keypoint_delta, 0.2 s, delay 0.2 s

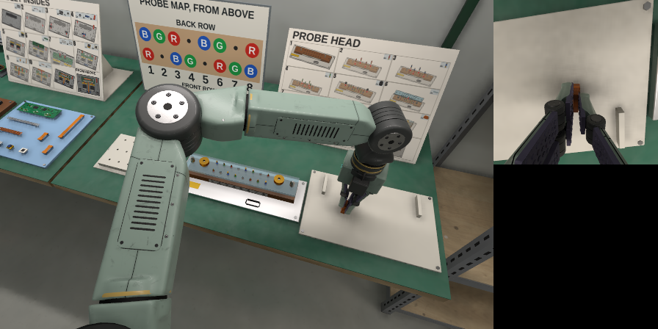R 237 584 358, 0 100 0, -90 0 43, 5. Base. Camera 621, -1 77 63, 100 1 0

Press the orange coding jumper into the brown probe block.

R497479501496500501505500497 B500500500
